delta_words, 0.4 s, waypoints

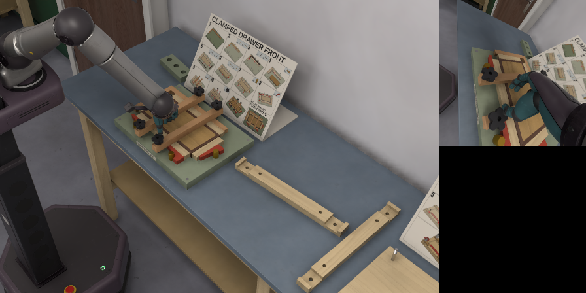R -197 1344 1423, 0 100 0, -2 0 100, 44, tips 22 23 123, 24 82 125, 6 82 126, -10 40 66, -21 39 59. Base. Camera 1440, 0 71 70, 100 0 0

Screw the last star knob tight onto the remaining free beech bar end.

R left 12 down 3 near 35 tipaway 0 open 16t489483501i500500500m500500500r500500500l500500499 B500500500
